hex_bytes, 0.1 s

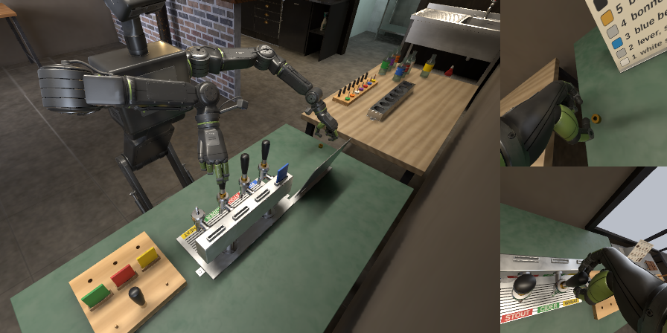R -70 520 518, 0 100 0, 25 0 -97, 32, tips 14 22 124, 23 69 125, 6 69 125, -9 40 61, -21 40 55. L 392 738 990, 0 100 -1, -85 0 53, 19, tips 17 -23 106, 17 -70 108, 6 -43 74, -10 -40 66, -22 -39 60. Base. Camera 1590, 2 69 73, 100 -3 0

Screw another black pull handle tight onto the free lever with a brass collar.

8008008008067FE54BB1780F8258008007F380D8007C08007F480083E8007F38338007FB805800800800CE1800800800800800800800800800800800800800800800800800800
